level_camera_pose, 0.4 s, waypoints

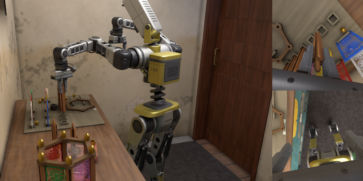R -116 302 1768, 0 100 0, 72 0 69, 110. L -391 453 1401, 1 100 1, -65 1 -76, 18. Base. Camera 633, 1 30 95, 100 -3 0
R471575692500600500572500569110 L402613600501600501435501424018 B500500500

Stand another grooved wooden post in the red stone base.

R471576692 L420611567501600500432501427000
